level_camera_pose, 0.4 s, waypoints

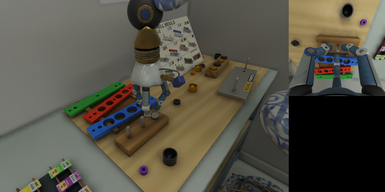R 2 291 375, 1 100 0, -95 1 -32, 25, tips 0 -21 146, 18 10 146, -18 10 146. Base. Camera 425, -3 55 83, 100 5 0
R501573344501600500405501468025t500500500i500500500m500500500 B500500500

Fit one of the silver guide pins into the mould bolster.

R483578337500600500406500466025i500500501m500500501
